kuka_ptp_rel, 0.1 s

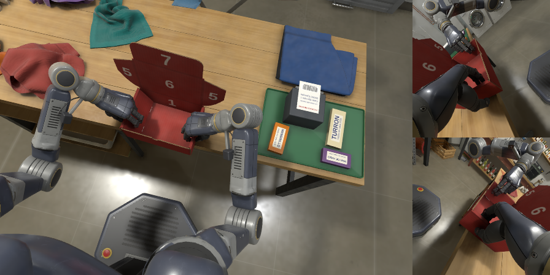R joints 44 37 -50 91 74 -102 -70, 424 -138 828, 0 10 -99, -10 99 10, 3, tips 18 39 123, 24 58 124, 6 56 123, -10 44 55, -22 42 51. L joints 24 29 -30 95 59 -105 -63, 426 92 833, 0 -8 -100, 0 100 -8, 42, tips 15 -19 124, 24 -76 126, 7 -76 125, -10 -41 66, -21 -39 59. Torso joints 517. Base. Camera 165 -202 1610, 33 3 -95, 23 -97 5

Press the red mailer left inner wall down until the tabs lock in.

R: GRIP(0.0)
L: PTP_REL {A1 -1.01, A2 1.32, A3 -1.25, A4 -0.11, A5 -2.03, A6 -0.62, A7 1.08}
L: GRIP(41.2)
